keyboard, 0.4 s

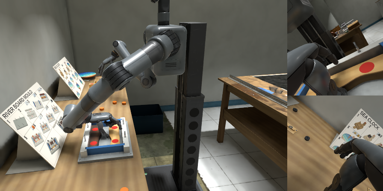R -274 394 1504, 0 100 0, -99 0 -15, 96, tips 17 -13 122, 29 106 123, 6 107 125, -18 107 121. L -165 540 906, 47 88 7, -82 47 -34, 39, tips 16 -8 124, 27 -84 125, 6 -44 74, -13 -40 66. Base. Camera 590, -1 36 93, 100 2 0

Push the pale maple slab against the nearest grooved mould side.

L> d13 w1 x1 thumb 1 -1 0
